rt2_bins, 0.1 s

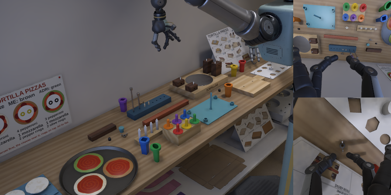R 543 -542 47, -5 5 -100, -70 71 8, 25, tips 0 -25 145, 23 102 129, 0 19 147, -23 102 129. L 495 417 418, 1 -3 -100, 1 100 -3, 20, tips 0 20 145, 23 -103 129, 0 -18 147, -23 -100 131. Base. Camera -627 1466 949, 68 -56 -47, -66 -74 -8

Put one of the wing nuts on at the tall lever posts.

0 128 128 128 128 128 128 241 128 130 128 128 128 128 128 130 129 128 128 128 124 114 126 129 128 104 215 128 128 128 128 128 128 128 128 128 128 128 128 128 128 128
